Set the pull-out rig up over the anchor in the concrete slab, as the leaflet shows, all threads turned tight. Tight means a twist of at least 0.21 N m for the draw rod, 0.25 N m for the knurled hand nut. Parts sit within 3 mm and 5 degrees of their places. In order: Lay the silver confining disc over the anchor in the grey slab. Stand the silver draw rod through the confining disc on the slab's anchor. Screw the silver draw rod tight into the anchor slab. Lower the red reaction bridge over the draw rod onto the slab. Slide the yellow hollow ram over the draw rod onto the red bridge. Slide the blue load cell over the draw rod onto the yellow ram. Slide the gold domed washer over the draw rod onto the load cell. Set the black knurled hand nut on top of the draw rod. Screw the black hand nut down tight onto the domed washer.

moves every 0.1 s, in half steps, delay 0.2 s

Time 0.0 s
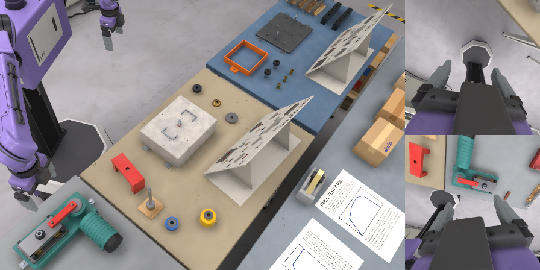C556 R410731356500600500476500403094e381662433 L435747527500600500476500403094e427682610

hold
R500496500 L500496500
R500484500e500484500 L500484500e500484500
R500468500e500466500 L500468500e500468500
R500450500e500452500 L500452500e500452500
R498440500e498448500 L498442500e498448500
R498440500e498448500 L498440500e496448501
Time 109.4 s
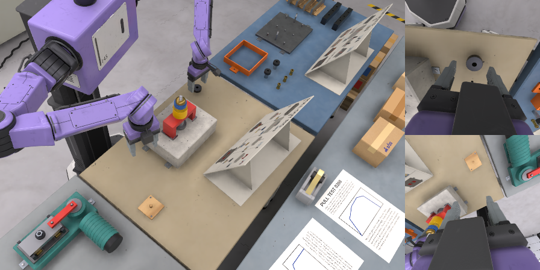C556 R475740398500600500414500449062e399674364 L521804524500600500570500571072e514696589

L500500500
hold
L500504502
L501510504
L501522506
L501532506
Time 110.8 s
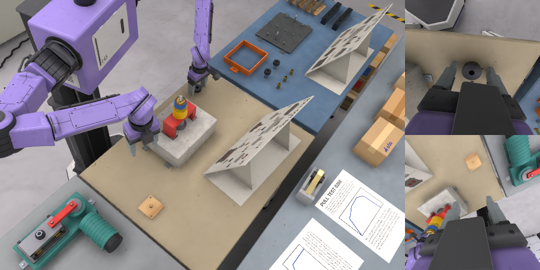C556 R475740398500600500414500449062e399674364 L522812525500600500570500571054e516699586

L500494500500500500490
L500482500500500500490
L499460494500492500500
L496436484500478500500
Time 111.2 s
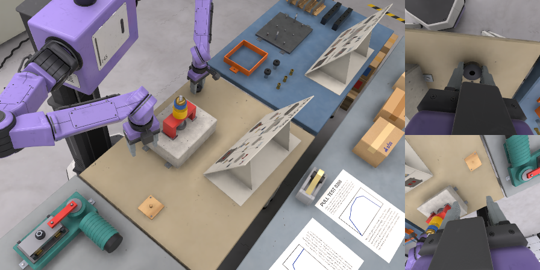C556 R475740398500600500414500449062e399674364 L521811525500600500570500571040e516699586

L491412469500458500500
L487396455502438500500
L483388442502422500500
L482388434500410500500
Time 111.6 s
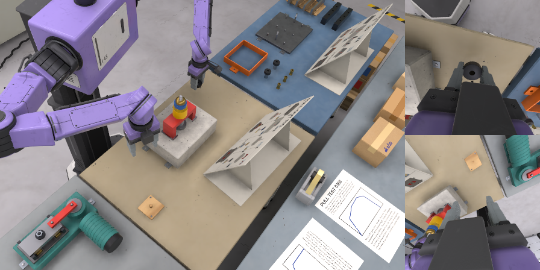C556 R475740398500600500414500449062e399674364 L520799522500600499556500583040e514695589

L479390428500404500500e516480475
L479394426500400500500
L478396422500398502500
L477400418500396502500
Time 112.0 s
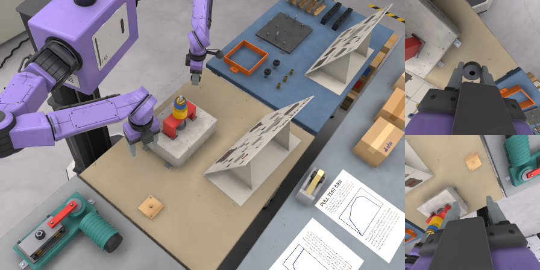C556 R475740398500600500414500449062e399674364 L517778509501600500502500600040e515691588

L477402415500396500500
L474406411498396500500
L474412407498396500500
L471420401498400500500
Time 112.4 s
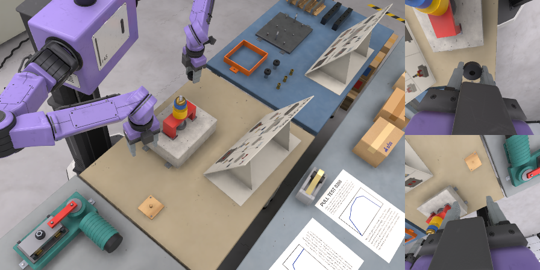C556 R475740398500600500414500449062e399674364 L513760494500600501440500580040e520686577

L470432393500406500500
L469446387498416500500
L471464387498432500500
L472484395498452500500
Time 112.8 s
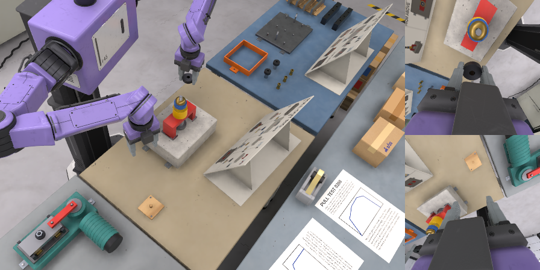C556 R475740398500600500414500449062e399674364 L508745476500600501404500529040e525681560

L477498415498470500500
L485506440
R500498502 L493508467498494500500
hold
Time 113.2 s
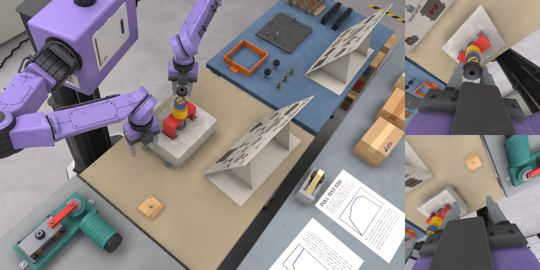C556 R475740398500600500414500449062e399674364 L503742457500600501400500500040e526680539

L500502498
hold
hold
hold
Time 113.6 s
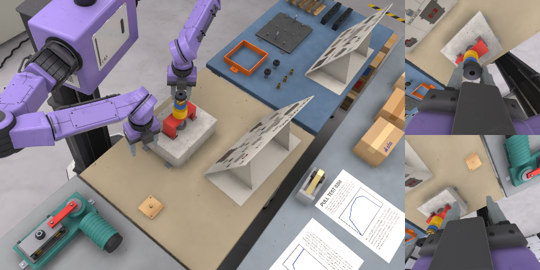C556 R475740398500600500414500449062e399674364 L502743455500600500400500499040e526681535

L502502512
L502504526
L501506534
L499508535
L499512522
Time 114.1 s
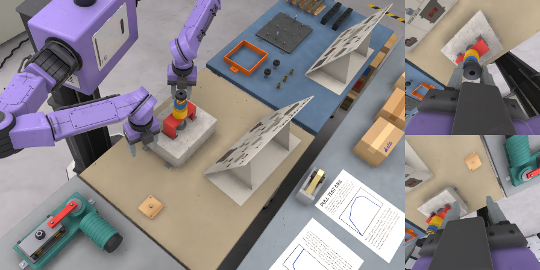C556 R475740398500600500414500449062e399674364 L502744456500600500400500499040e526681537

L500514510
L500516502
L500516500
L500516500
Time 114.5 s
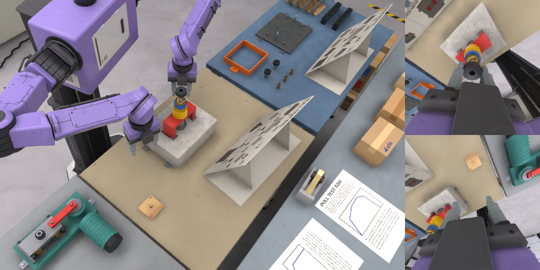C556 R475740398500600500414500449062e399674364 L502746461500600500400500499040e527682541

L500512500
hold
hold
hold
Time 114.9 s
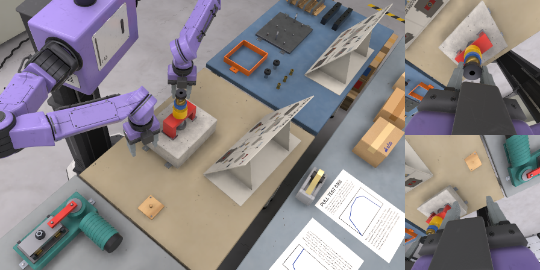C556 R475740398500600500414500449062e399674364 L503749461500600500400500499040e527684541

L498504500e502512500
L498510502500504500500e502516500
L500510502500524500500e502512502
L500504500500548500500e500498500
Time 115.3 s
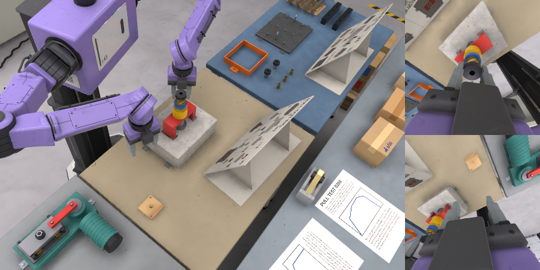C556 R475740398500600500414500449062e399674364 L502750461500600500400500499040e527684540

L500504502500582500500
L500504502500608500500
L500504502500624500500
L500504502500628500500
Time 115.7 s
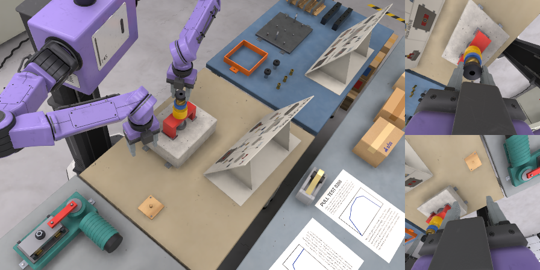C556 R474740398500600500414500449062e399674364 L502750461500600500406500534040e527685540

L500504502500628500500
L500504502500628500500
L500502502500628500500
L500502502500630500500
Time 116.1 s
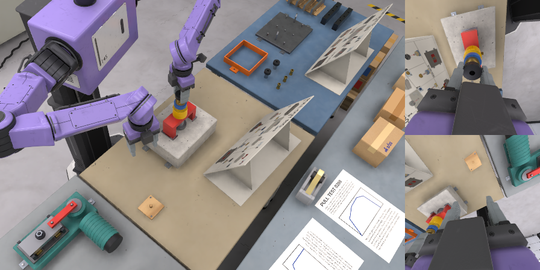C556 R474740398500600500414500449062e399674364 L502750461500600500459500591040e527681540

L500502500500630500500
L500502500500630500500
L500502502500628500500
L500502502500628500500
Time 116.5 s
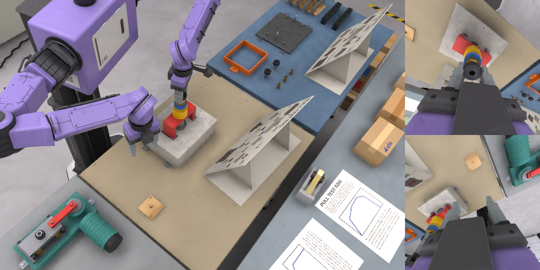C556 R475740398500600500414500449062e399674364 L502750461500600500539500592040e526677540

L500502502500626500500
L500502500500628500500
L500502500500628500500
L500502500500628500500
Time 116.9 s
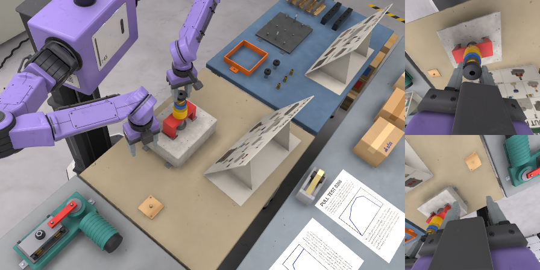C556 R475740398500600500414500449062e399674364 L502750461500600500594500534040e525674539

L500502500500628500500
L500502500500628500500
L500502500500628500500
L500502500500626500500
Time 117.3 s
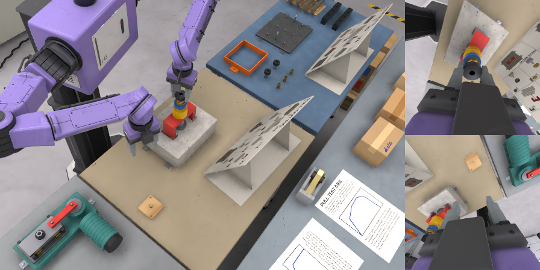C556 R475740398500600500414500449062e399674364 L502750461500600500589500455040e524672539

L500502500500626500500
L500502500500628500500
L500502500500628500500
L500502500500628500500
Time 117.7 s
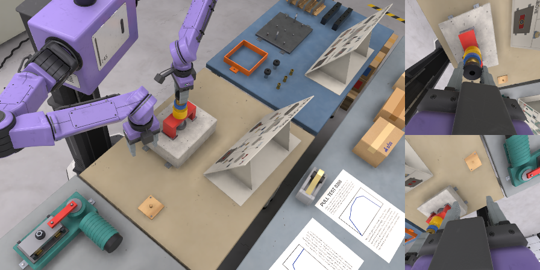C556 R475740398500600500414500449062e399674364 L503750461500600500528500404040e523670538

L500500500500628500500
L500500500500624500500
L500500500500606500500
L500500500500580500500
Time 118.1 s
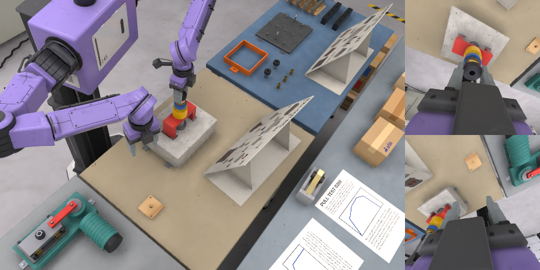C556 R475740398500600500414500449062e399674364 L503750461500600500449500414040e522668538

L500500500500546500500
hold
hold
hold
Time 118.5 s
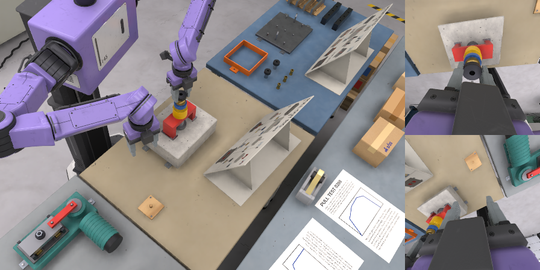C556 R475740398500600500414500449062e399674364 L503751461500600500416500445040e522667537

L500502500500500500513
hold
hold
hold
L500500502500496500500
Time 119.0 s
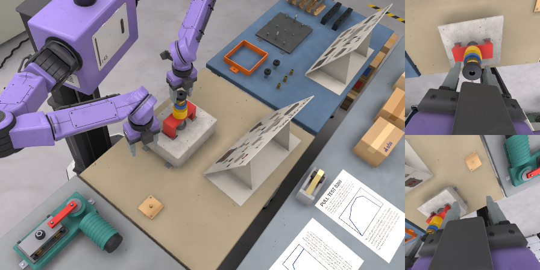C556 R475740398500600500414500449062e399674364 L502751461500600500416500446053e522667537

L498500502500478500500
L498500502500454500500
L500498500500420500500
L500498500500394500500
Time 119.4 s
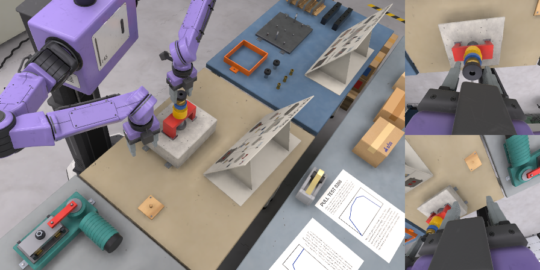C556 R475740398500600500414500449062e399674364 L502751461500600500420500439053e522668538

L500500500500380500500
L500500500500376500500
L500500500500376500500
L500500500500374500500
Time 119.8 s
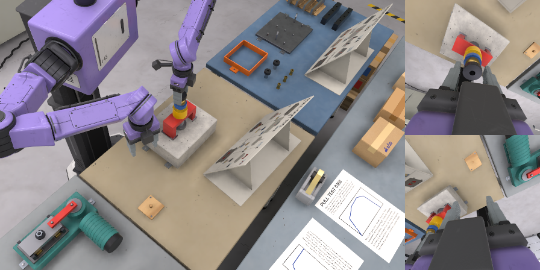C556 R475740398500600500414500449062e399674364 L502751461500600500475500403053e523668538

L500500500500374500500
L500500500500374498500
L500500500500376498500
L500500500500376500500
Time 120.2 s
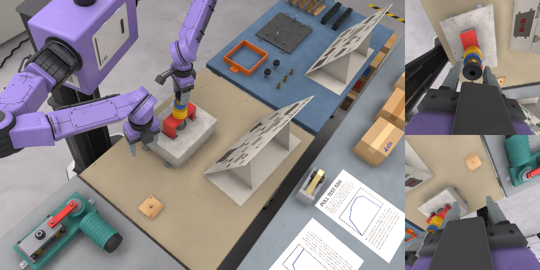C556 R475740398500600500414500449062e399674364 L502751461500600500552501415053e523670538

L500500500498374500500
L500500500498374500500
L500500502500374500500
L500500502500376500500
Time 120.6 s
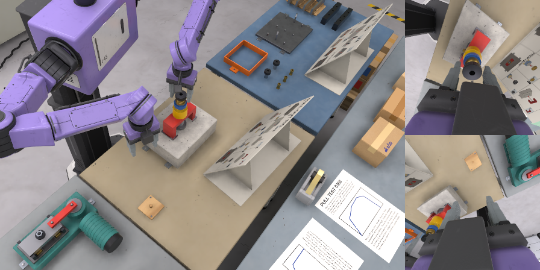C556 R475740398500600500414500449062e399674364 L503751461500600500598500478053e524672538

L500500500500376500500
L500500500500376500500
L498500500500374500500
L500500500500374500500
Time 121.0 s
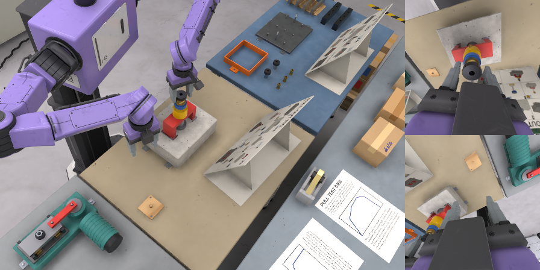C556 R475740398500600500414500449062e399674364 L503751461500600500584500555053e525674539

L500500500500374500500
L500500500500376500500
L500500500500376500500
L500500500500374500500
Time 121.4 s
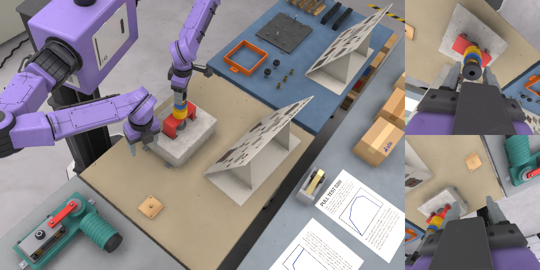C556 R475740398500600500414500449062e399674364 L502751461500600500518500598053e525676540

L500500502500374500500e507528503
L500500500500378500500
L500500500500398500500
L500500500500422500500
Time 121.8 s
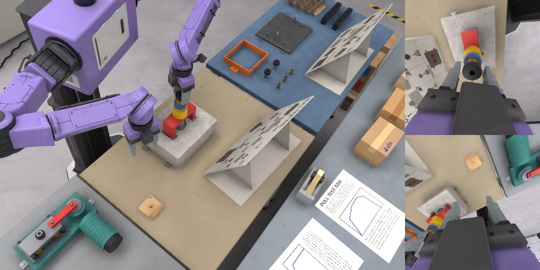C556 R475740398500600500414500449062e399674364 L503751461500600500442500581053e526680540

L498500500500456500500
L498500500500480500500
hold
hold
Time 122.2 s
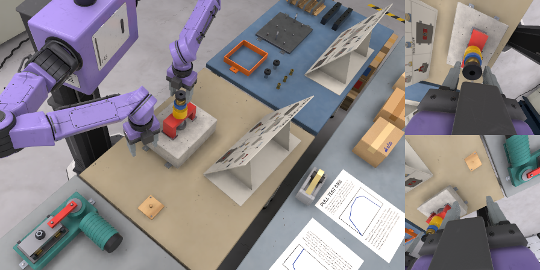C556 R475740398500600500414500449062e399674364 L502751461500600500412500548053e527683540

hold
L500500500500502500460
L500500500500502500460
L498500500500500500460
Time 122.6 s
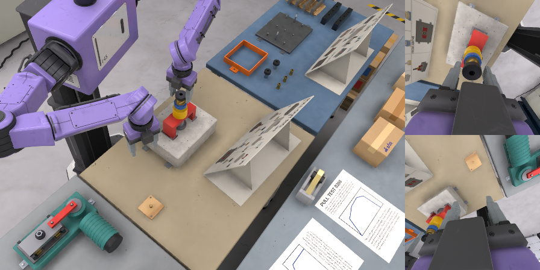C556 R475740398500600500414500449062e399674364 L502751461500600500412500547047e527683540

hold
L500500500500512500500
L500500500500534500500
L500500500500564500500
L500500500500594500500
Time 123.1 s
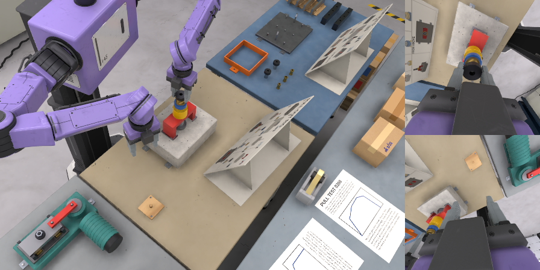C556 R475740398500600500414500449062e399674364 L503751461500600500413500549040e527683540

L500500500500614500500
L500500500500624500500
L500500500502626500500
L498500500502626500500
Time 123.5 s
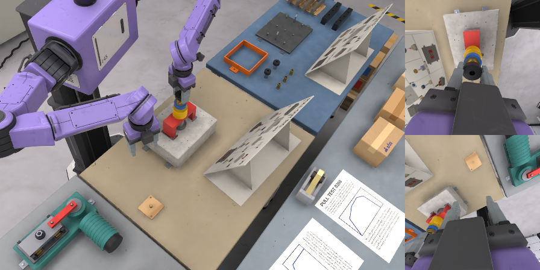C556 R475740398500600500414500449062e399674364 L503751461500600500449500586040e527681540

L498500502500624500500
L498500502500624500500
L498500502502624500500
L500498502500626500500
